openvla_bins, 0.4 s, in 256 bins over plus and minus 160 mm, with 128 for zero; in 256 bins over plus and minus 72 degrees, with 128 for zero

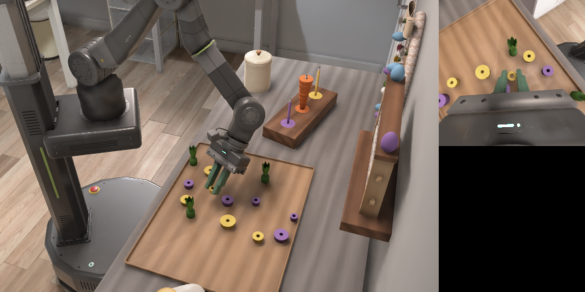R -17 111 1217, -42 88 24, -66 -48 58, 19. Base. Camera 934, -1 -77 -64

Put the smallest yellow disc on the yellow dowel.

166 72 148 128 119 120 1 128 128 128
